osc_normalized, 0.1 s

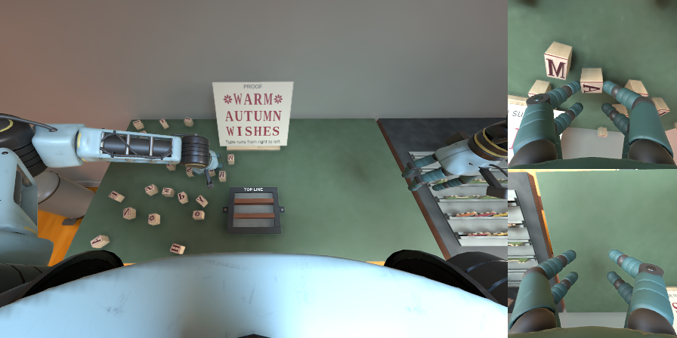R 307 -430 194, 0 0 -100, 0 100 0, 44, tips 19 -30 131, 19 30 131, -19 30 131, -19 -30 131. L 442 169 40, 37 12 -92, -32 95 0, 28, tips 19 21 131, 19 -23 131, -19 -22 131, -19 22 131. Base. Head 0 60. Camera 119 -1 581, 50 0 -87, 0 -100 0

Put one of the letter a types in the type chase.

[0.000, 0.000, 0.000, 0.000, 0.000, 0.000, 0.22, 0.000, 0.000, 0.000, 0.000, 0.000, 0.000, 0.000, 0.000, 0.000, 0.000, 0.000, 0.000, 0.000, 0.000, 0.000, 0.000, 0.000, 0.000, 0.78, -0.006, 0.016, 0.001, 0.000, -0.011, 0.001, 0.000, -0.006, 0.000, 0.000, 0.006, 0.000, 0.000, 0.000, 0.000, 0.000, 0.000]
